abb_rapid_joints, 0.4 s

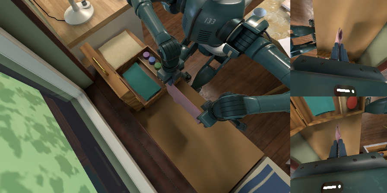R joints 120 -5 -101 74 -55 79 -15, 409 132 216, 0 13 -99, -100 -1 0, 5. L joints 128 68 -110 102 -67 98 -56, 416 336 217, 0 -13 -99, 100 -1 0, 5. Torso joints 263. Base. Camera 641 320 829, -15 -33 -93, -77 63 -10
T_ROB_R: MoveAbsJ [120.2,-5.2,-100.7,74.1,-55.4,79.4,-15.5], vmax, fine, tool0;
T_ROB_R: g_MoveTo 4.5;
T_ROB_L: MoveAbsJ [128.0,67.6,-110.5,101.7,-66.8,97.6,-56.0], vmax, fine, tool0;
T_ROB_L: g_MoveTo 4.7;
Set_torso [263.4];
Set_base [0.0,0.0,0.0];

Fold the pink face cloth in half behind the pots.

T_ROB_R: MoveAbsJ [120.2,-5.3,-100.7,74.1,-55.5,79.5,-15.5], vmax, fine, tool0;
T_ROB_R: g_MoveTo 4.1;
T_ROB_L: MoveAbsJ [128.0,67.6,-110.5,101.7,-66.8,97.6,-56.1], vmax, fine, tool0;
T_ROB_L: g_MoveTo 3.8;
Set_base [0.0,-56.9,0.0];
